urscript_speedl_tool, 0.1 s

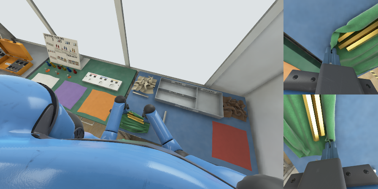R 50 872 271, 0 100 0, 32 0 95, 2. L -146 879 342, 1 100 0, 29 0 -96, 2. Base. Camera 896, 0 86 51, 100 0 0

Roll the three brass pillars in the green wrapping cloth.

speedl(in_tool([-0.010, 0.040, 0.000, 0.00, 0.00, 0.00]), a=5) # right
rq_move(255) # right
speedl(in_tool([0.024, -0.038, -0.006, -0.01, 0.00, 0.28]), a=5) # left
rq_move(255) # left
set_base([0.000, 0.000, 0.00])
